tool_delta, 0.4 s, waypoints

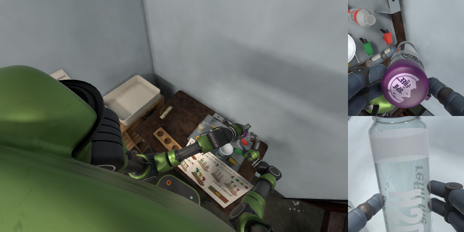R 451 752 311, -9 -27 96, 76 -65 -11, 49, tips 0 -33 145, 12 33 146, -12 33 146. L 378 670 292, 64 73 24, 64 -68 36, 45, tips 0 32 145, 12 -31 146, -12 -31 146. Base. Camera 1043, 0 86 52, 100 0 0

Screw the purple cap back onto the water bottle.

R500500500500500500485t500529490i500478494m500476494 L501500499500500500520t500514500i500486500m500485500
